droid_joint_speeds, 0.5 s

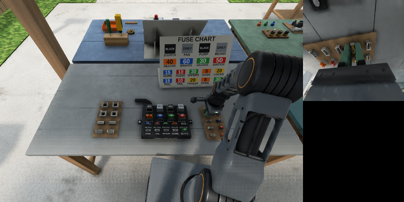R joints 10 34 116 0 30 -108, 463 -71 31, 1 0 -100, 99 14 1, 14. Torso joints 534. Base. Head 8 54. Camera 13 177 703, 58 8 -81, 14 -99 0

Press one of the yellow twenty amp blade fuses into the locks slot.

[0.00, -0.03, 0.01, 0.00, 0.02, 0.00, 1.00, 0.000, 0.000, 0.000, 0.000, 0.00, 0.00]
